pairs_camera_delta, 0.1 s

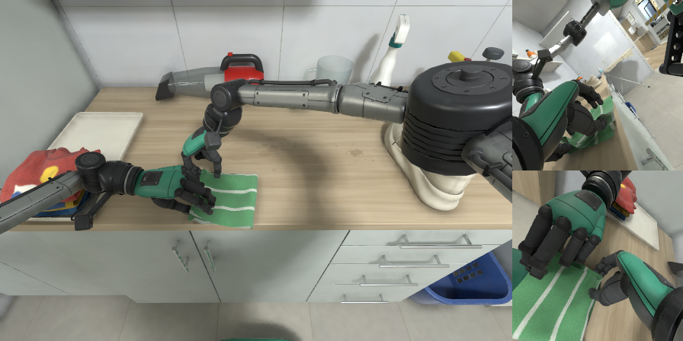R -117 8 599, 16 69 70, -98 1 21, 24, tips 14 27 124, 24 67 125, 6 67 125, -10 40 66, -22 39 59. L -117 83 525, 63 53 57, -77 33 55, 28, tips 15 -25 125, 24 -68 126, 6 -69 125, -10 -40 66, -22 -39 60. Base. Head 0 46. Camera 1371, 0 -65 -76

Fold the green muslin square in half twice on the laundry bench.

R: position x=-4 y=+0 z=+0 rotation rx=+0.0 ry=-2.3 rz=+2.0 grip=+5 thumb thumb_x=+1 thumb_y=-4 thumb_z=+0 index index_x=+0 index_y=+4 index_z=+0 middle middle_x=+0 middle_y=+4 middle_z=+0 ring ring_x=+0 ring_y=+0 ring_z=+0 little little_x=+0 little_y=+0 little_z=+0 | L: position x=-4 y=-1 z=+0 rotation rx=+0.0 ry=-1.0 rz=+0.9 grip=+3 thumb thumb_x=+0 thumb_y=+3 thumb_z=+0 index index_x=+0 index_y=-2 index_z=+0 middle middle_x=+0 middle_y=-1 middle_z=+0 ring ring_x=+0 ring_y=+0 ring_z=+0 little little_x=+0 little_y=+0 little_z=+0 | base forward=+0 left=+0 turn_left=+0.0
